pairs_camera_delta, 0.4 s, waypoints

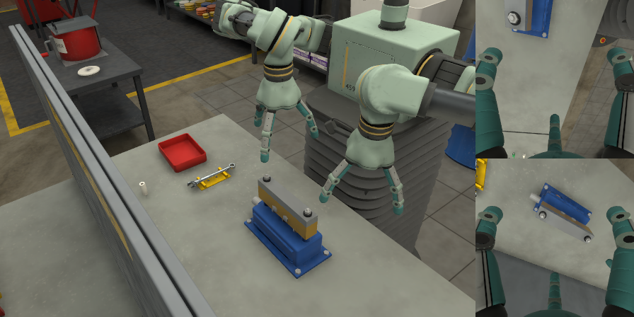R 94 -51 859, 7 79 61, 55 48 -69, 142, tips 0 -82 147, 71 41 147, -71 41 147. L 256 61 780, 5 75 66, 26 -65 71, 142, tips 0 82 147, 71 -41 147, -71 -41 147. Base. Camera 777, -7 -79 -60

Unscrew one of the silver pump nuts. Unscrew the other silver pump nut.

R: position x=+0 y=+0 z=+0 rotation rx=-0.1 ry=+0.0 rz=+0.0 | L: position x=+0 y=-2 z=-4 rotation rx=-3.9 ry=+1.8 rz=+0.3 | base forward=+0 left=+0 turn_left=+0.0
